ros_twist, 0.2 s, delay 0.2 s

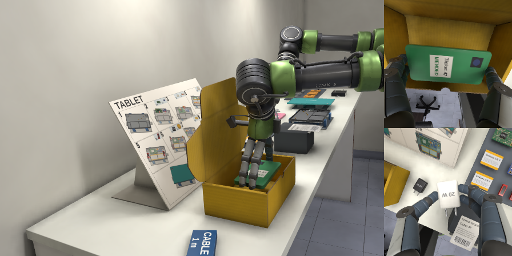R 401 -111 961, 40 14 -91, 34 -94 1, 35, tips 0 -25 145, 12 26 146, -12 28 146. L 368 203 879, 8 -1 -100, -15 -99 -1, 126, tips 0 81 142, 12 -80 143, -12 -80 143. Base. Camera 216 957 1200, 38 -89 -26, -93 -37 -8

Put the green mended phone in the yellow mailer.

right_twist: {linear: {x: 0.002, y: 0.000, z: -0.001}, angular: {x: 0.00, y: 0.00, z: 0.00}}
right_gripper: {position: 0.020}
right_thumb: {thumb_x: 0.000, thumb_y: 0.000, thumb_z: 0.000}
right_index: {index_x: 0.000, index_y: 0.000, index_z: 0.000}
right_middle: {middle_x: 0.000, middle_y: 0.000, middle_z: 0.000}
left_twist: {linear: {x: 0.005, y: 0.000, z: -0.085}, angular: {x: -0.01, y: -0.02, z: 0.00}}
left_gripper: {position: 0.126}
left_thumb: {thumb_x: 0.000, thumb_y: -0.004, thumb_z: 0.005}
left_index: {index_x: 0.000, index_y: 0.000, index_z: 0.000}
left_middle: {middle_x: 0.000, middle_y: 0.000, middle_z: 0.000}
cmd_vel: {linear: {x: 0.000, y: 0.000}, angular: {z: 0.00}}
